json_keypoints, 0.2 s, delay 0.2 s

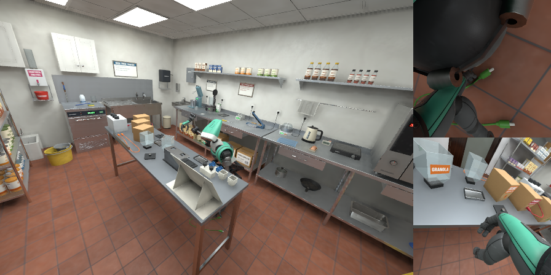R 468 -300 995, 3 14 -99, 98 -18 0, 31, tips 15 24 124, 24 70 125, 6 70 125, -10 40 66, -21 39 60. L 188 358 74, 8 73 -68, -1 68 73, 96, tips 15 36 106, 21 -129 107, 4 -130 108, -12 -131 104, -31 -125 83. Base. Camera 985 1456 1679, -40 -83 -38, -91 39 9
{"right": {"points": [464.8, -316.9, 1113.9, 442.8, -295.2, 995.2, 493.1, -304.3, 995.2], "thumb": [14.6, 23.7, 124.4], "index": [23.9, 69.9, 125.3], "middle": [6.1, 69.9, 125.4], "ring": [-9.6, 40.5, 65.7], "little": [-21.3, 38.9, 59.7]}, "left": {"points": [178.2, 270.2, 155.4, 187.3, 397.4, 116.7, 188.5, 318.5, 31.6], "thumb": [15.2, 36.5, 106.3], "index": [21.4, -129.4, 106.7], "middle": [4.3, -130.4, 107.7], "ring": [-12.4, -131.1, 104.2], "little": [-31.0, -125.2, 82.9]}, "base": [0.0, 0.0, 0.000]}

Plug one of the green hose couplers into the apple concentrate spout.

{"right": {"points": [464.9, -316.8, 1113.9, 442.8, -295.2, 995.2, 493.3, -304.3, 995.2], "index": [24.0, 69.4, 125.3], "middle": [6.1, 70.1, 125.5], "little": [-21.1, 38.9, 59.8]}, "left": {"points": [178.1, 270.5, 145.5, 187.4, 397.7, 106.7, 188.5, 318.7, 21.7], "thumb": [15.6, 36.4, 105.9], "index": [21.4, -129.7, 106.4], "middle": [4.4, -130.4, 107.7], "ring": [-12.1, -130.8, 104.0], "little": [-31.6, -125.2, 83.9]}, "base": [-0.1, 0.1, 0.000]}
